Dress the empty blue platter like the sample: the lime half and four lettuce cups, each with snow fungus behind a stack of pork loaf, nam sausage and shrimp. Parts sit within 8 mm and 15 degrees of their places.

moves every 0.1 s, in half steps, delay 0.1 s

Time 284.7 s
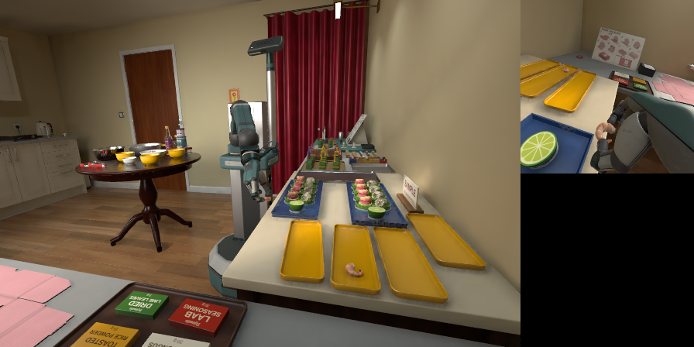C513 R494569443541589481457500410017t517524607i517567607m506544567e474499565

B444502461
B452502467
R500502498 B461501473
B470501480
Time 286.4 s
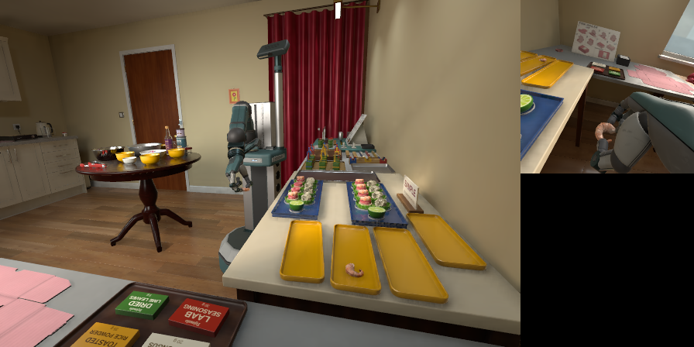C513 R482569466539589476448500415017t517524607i517567607m506544567e475498589

R588488524502486502500
R603490527502484502500
R610494531500482502500
R607498529500482502500t501502499i500498500m500500501
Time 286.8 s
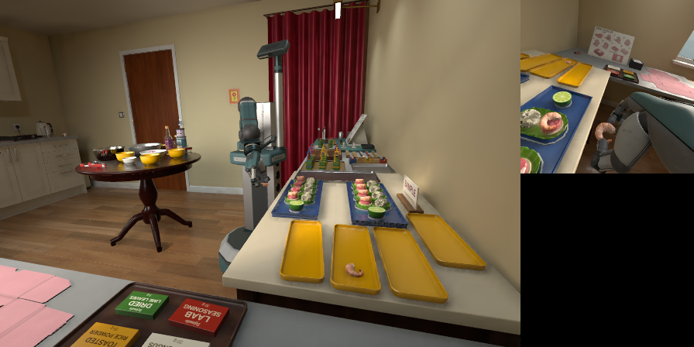C513 R501567471540590481457500410017t517524607i517567607m506544567e481493592

R601504528500484500500
R591508525502486500500
R580510523502488502500
R561514515500490502500
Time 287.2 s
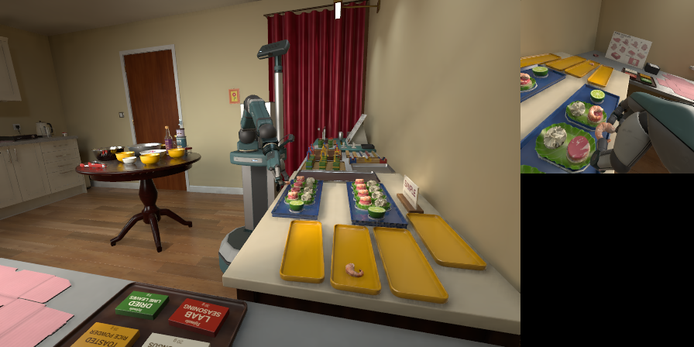C513 R522568478541590487468500405017t518524607i517568608m506544568e490491594

R544522512500492500500
R525524506
R513522504
hold
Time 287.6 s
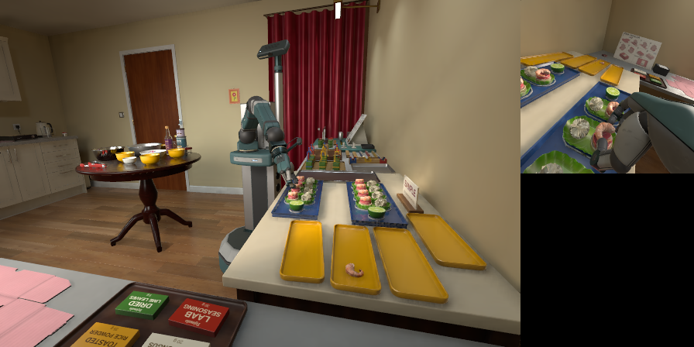C513 R528572479541590488471500404017t518524607i517568608m506544568e493493594

R500504502
R500500500
hold
Rt499501499
R500498500t500500499i500499500
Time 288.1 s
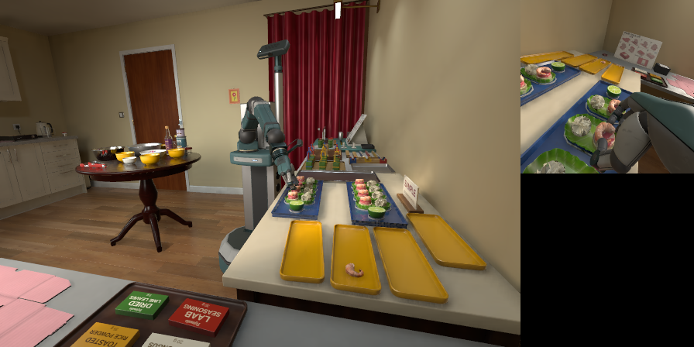C513 R528573479541590488471500404017t518524607i517568608m506544568e493493594

R500496500t500499500i500501500
Rt500497501i500503500
R498494500t499495500i499505499
R498486500i499506500m500500503
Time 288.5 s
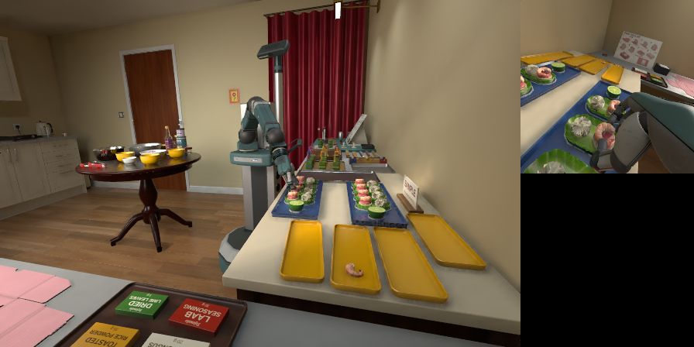C513 R528573479541590488471500404019t518522607i517570608m506544568e493493594

R498476500m500500504
R500458500i500502500m500500505
R500444500
R500440502m500500502
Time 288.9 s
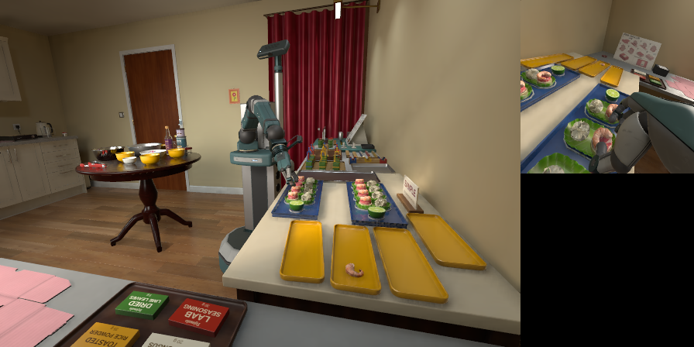C513 R528568479541590488471500404025t517519607i516575608m506543572e493491595

R500450500
R500472500
R500490500
hold
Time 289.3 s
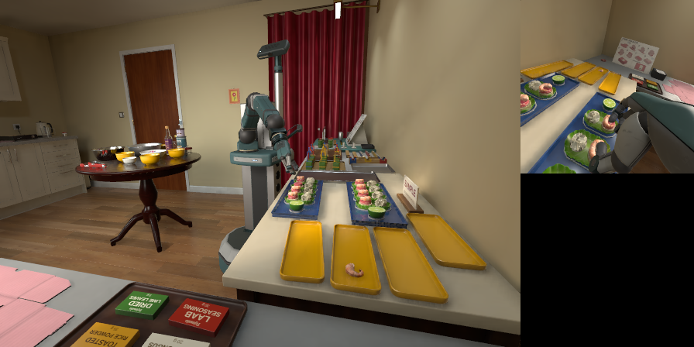C513 R528558479541590488471500404025t517519607i516575608m506543574e492488597

hold
B502500500
B506500501
B513500503
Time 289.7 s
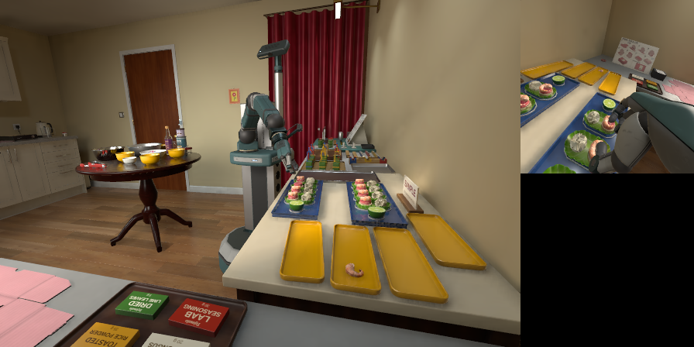C513 R528558479541590488471500404025t517519607i516575608m506543574e492488597

B521500504
B528500505
B535500505
B541500507
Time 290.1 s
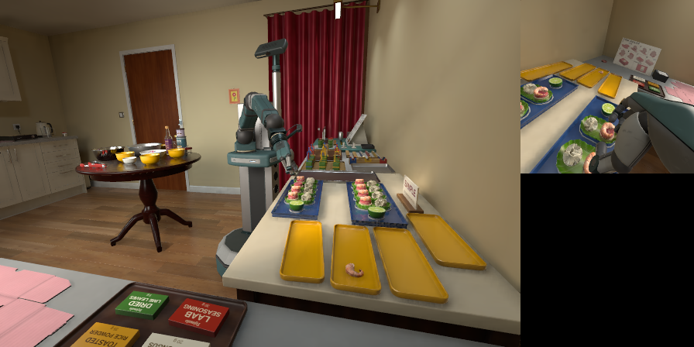C513 R526558470541590489473500404025t517519607i516575608m506543574e488488587

B548500508
B553500510
B558500512
B562501514
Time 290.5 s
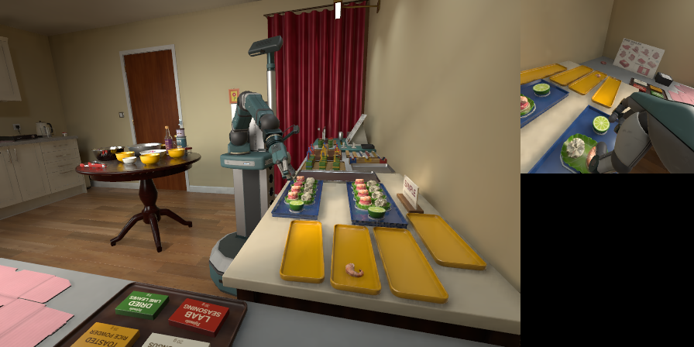C513 R522558455542590490475500403025t517519607i516575608m506543574e482488574

B567501515
B571501515
B573501514
B575501515
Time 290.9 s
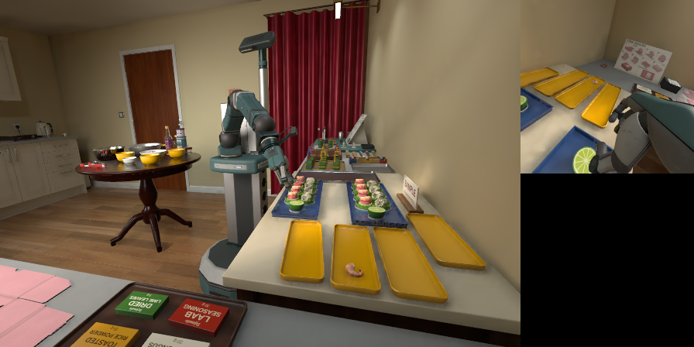C513 R517558430542590492480500402025t517519607i516575608m506543574e471488544

B576501515
B577501516
B577501516
B577501516
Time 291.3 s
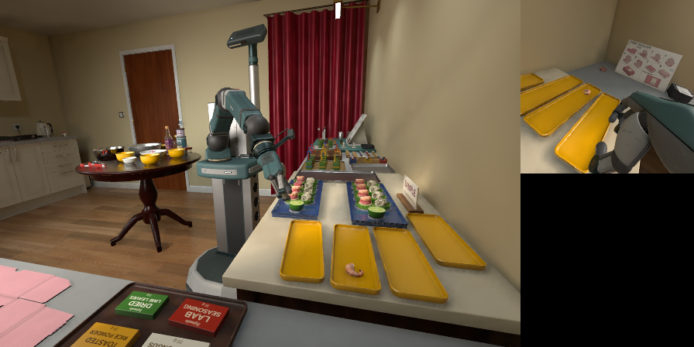C513 R514558407543590493484500401025t517519607i516575608m506543574e464488523

B575501516
B572501516
B569501515
B566501513
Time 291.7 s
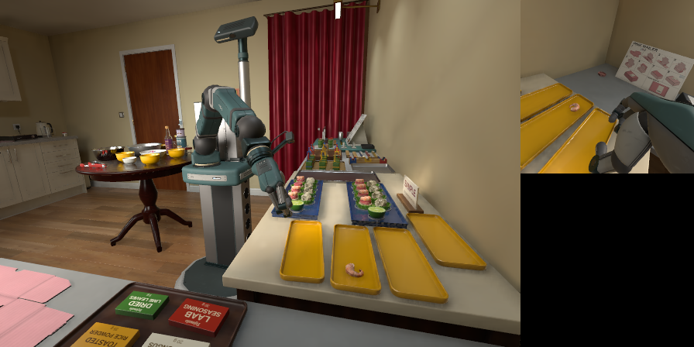C513 R511558382543590495488500401025t517519607i516575608m506543574e457488495

B562501512
B558501511
B553501511
B547501509
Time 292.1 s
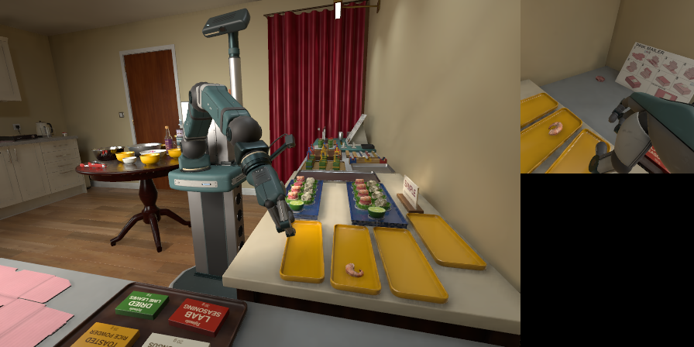C513 R510558362543590497492500400025t517519607i516575608m506543574e451488472

B540500507
B533500506
B526500506
B519500505
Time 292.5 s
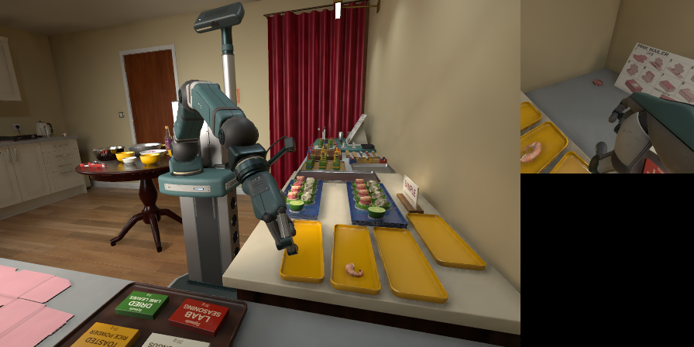C513 R509558348543590498494501400025t517519607i516575608m506543574e447488456

B513500503
hold
hold
hold
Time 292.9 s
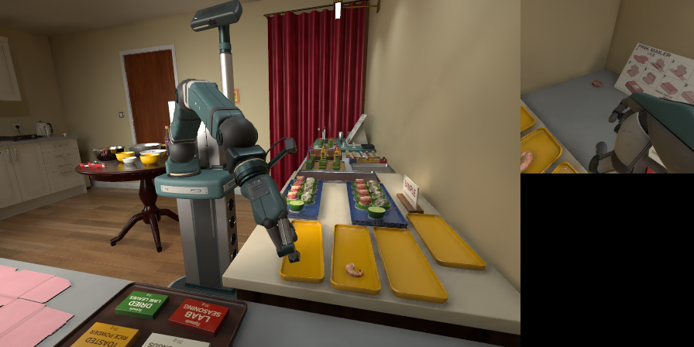C513 R509558344543590498494501400025t517519607i516575608m506543574e446488451

hold
hold
hold
hold
R515508508500496500500t499498500i499502500
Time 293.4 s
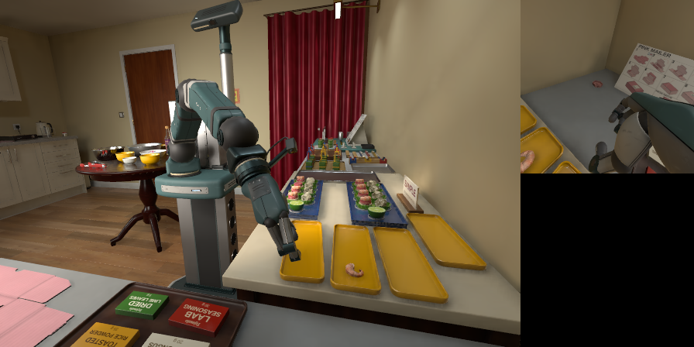C513 R509558345543590498495500400025t517519607i516575608m506543574e447488451

R533518517500492502500
R552528527500488502500i500502500
R563534531500486502500
R574540536501484504500
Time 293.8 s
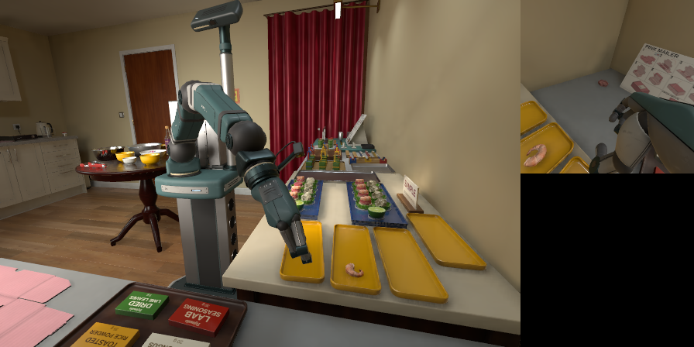C513 R517562349542591500500500400028t516517607i516577608m506543574e451490451

R576542539501484504500
R574540538499484504500
R570534536498486502500
R557530530500488502500
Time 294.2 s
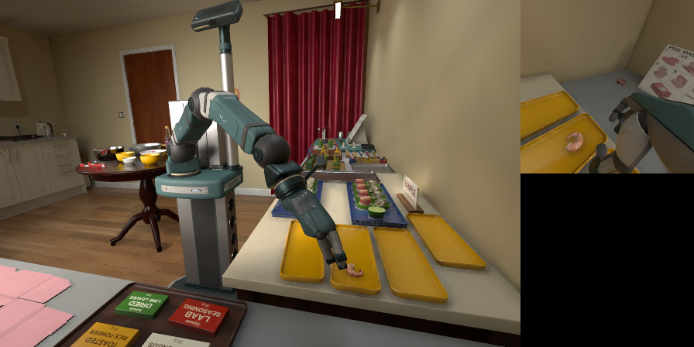C513 R531570356539592505512500401028t516517607i516577608m506543574e458496452

R544522522500492502500
R524514513
hold
R500500502
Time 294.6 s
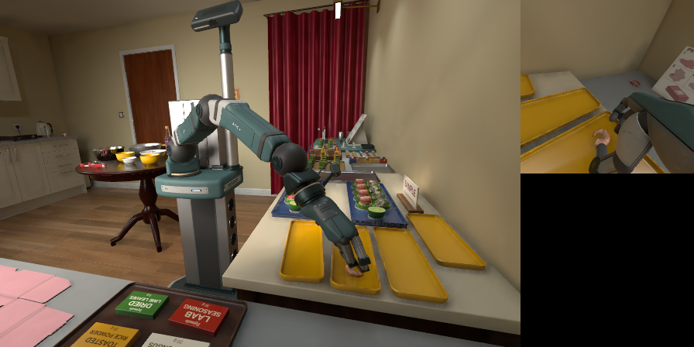C513 R539574360537592507517501401028t516517607i516577608m506543574e461499452

hold
R500502500
R500514500498500500500
R500528500
R500534500
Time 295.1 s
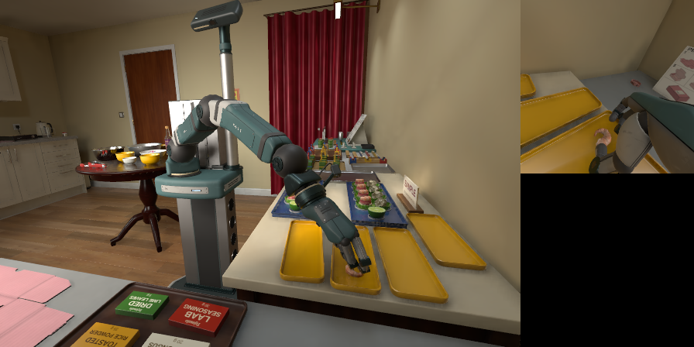C513 R539575360538592507517500401028t516517607i516577608m506543574e461500452

R500526500500500500500
R498514500
hold
hold
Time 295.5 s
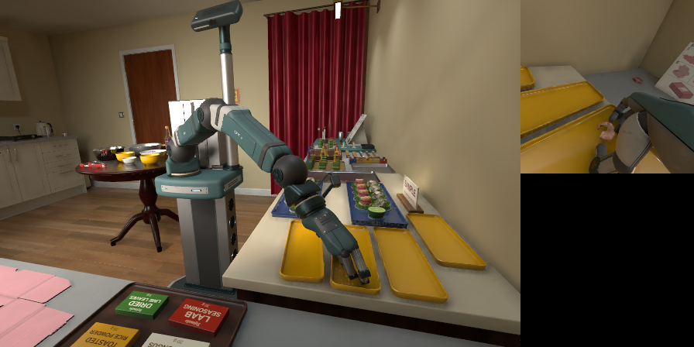C513 R539581360538592507517500401028t516517607i516577608m506543574e462502451

R500504500
Rt500505500i500495500
hold
Ri500495500
Rt501503500i501495500
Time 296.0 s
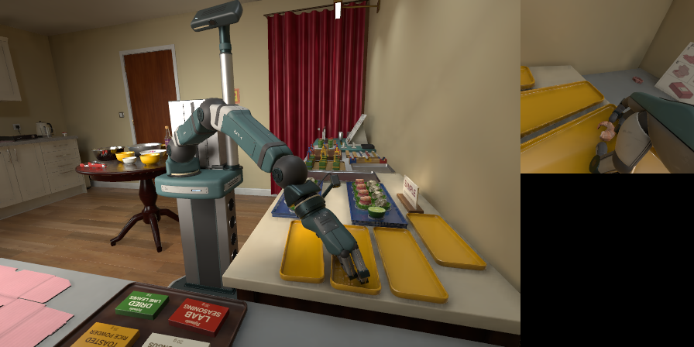C513 R539581360538592507517500401024t516520606i516574608m506543574e462502451

Ri501495500
Ri500495500
Rt499498500i500499500
Rt499500500i500499499m500500499
